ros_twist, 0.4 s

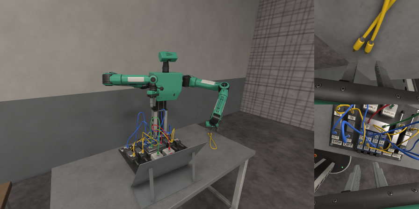R 448 -262 355, 9 -4 -100, 63 -77 9, 28. L 456 320 47, -52 15 -84, -30 -95 1, 38. Base. Camera 1556 -603 706, -91 31 -29, 32 95 1

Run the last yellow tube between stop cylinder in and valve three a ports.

right_twist: {linear: {x: 0.000, y: 0.000, z: 0.000}, angular: {x: 0.00, y: 0.00, z: 0.00}}
right_gripper: {position: 0.028}
left_twist: {linear: {x: -0.025, y: 0.002, z: -0.053}, angular: {x: -0.04, y: -0.18, z: -0.20}}
left_gripper: {position: 0.038}
cmd_vel: {linear: {x: 0.000, y: 0.000}, angular: {z: 0.000}}
